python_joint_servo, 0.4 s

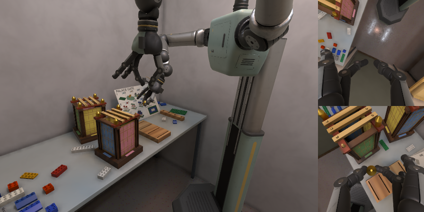R joints 86 37 -112 125 -56 -47 -120, 497 -97 276, 53 15 -83, 30 -95 2, 14, tips 0 -16 143, 23 77 145, 0 16 146, -23 78 145. L joints 135 49 -128 108 -79 26 120, 501 317 495, 0 0 -100, -93 38 0, 12, tips 0 15 145, 23 -95 136, 0 -14 147, -23 -103 129. Torso joints 914. Base. Camera 517 845 604, -10 -93 -34, -99 10 4
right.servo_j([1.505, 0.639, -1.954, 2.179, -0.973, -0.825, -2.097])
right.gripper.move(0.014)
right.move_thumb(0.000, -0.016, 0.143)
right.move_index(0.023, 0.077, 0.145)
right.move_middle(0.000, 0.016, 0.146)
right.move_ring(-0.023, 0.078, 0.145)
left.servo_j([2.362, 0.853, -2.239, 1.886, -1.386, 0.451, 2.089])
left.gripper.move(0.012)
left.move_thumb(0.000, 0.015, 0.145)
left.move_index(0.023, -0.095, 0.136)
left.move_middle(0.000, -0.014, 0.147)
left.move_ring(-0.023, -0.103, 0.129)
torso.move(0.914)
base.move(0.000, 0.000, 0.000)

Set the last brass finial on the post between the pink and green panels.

right.servo_j([1.528, 0.491, -1.900, 2.003, -0.872, -0.637, -2.358])
right.gripper.move(0.000)
right.move_thumb(0.000, 0.010, 0.129)
right.move_middle(0.000, -0.026, 0.118)
left.servo_j([2.362, 0.854, -2.239, 1.888, -1.386, 0.450, 2.090])
left.move_index(0.023, -0.098, 0.133)
